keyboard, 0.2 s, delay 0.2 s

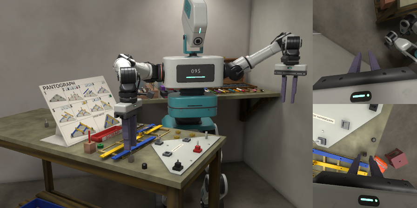R -104 366 957, 0 100 0, -40 0 -92, 34. L 607 268 1240, 0 100 0, -81 0 59, 27. Base. Camera 435, 0 22 98, 100 2 0

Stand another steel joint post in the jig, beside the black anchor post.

R> d1 f10
